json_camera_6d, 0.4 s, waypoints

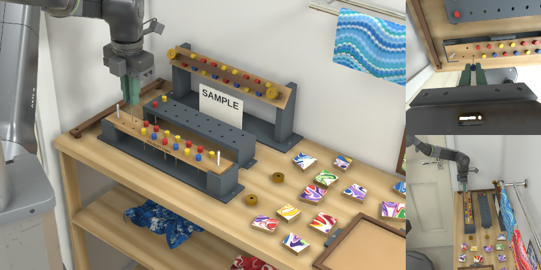R -160 -83 1512, -1 82 57, 78 36 -51, 11. Camera 944, 1 -82 -57
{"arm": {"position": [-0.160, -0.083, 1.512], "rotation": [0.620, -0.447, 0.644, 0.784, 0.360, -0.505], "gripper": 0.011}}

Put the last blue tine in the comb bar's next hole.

{"arm": {"position": [-0.160, -0.055, 1.532], "rotation": [0.620, -0.447, 0.644, 0.784, 0.360, -0.505], "gripper": 0.000}}
